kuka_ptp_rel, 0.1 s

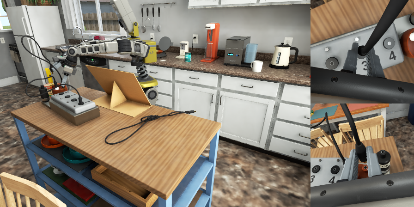R joints 91 11 -91 71 -131 31 48, 662 92 1141, 73 55 -40, 60 -80 0, 17. L joints 112 50 -115 81 -87 59 25, 606 316 1093, 48 -5 -88, -11 -99 0, 17. Torso joints 474. Base. Camera 542 1615 1471, -35 -84 -41, -92 39 -3

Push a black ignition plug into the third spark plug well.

R: PTP_REL {A1 -1.33, A2 -1.11, A3 -0.36, A4 -2.52, A5 0.09, A6 -2.42, A7 -1.29}
R: GRIP(0.0)
L: PTP_REL {A1 -0.81, A2 -0.75, A3 -0.09, A4 -0.94, A5 -0.10, A6 -0.35, A7 0.40}
L: GRIP(0.0)
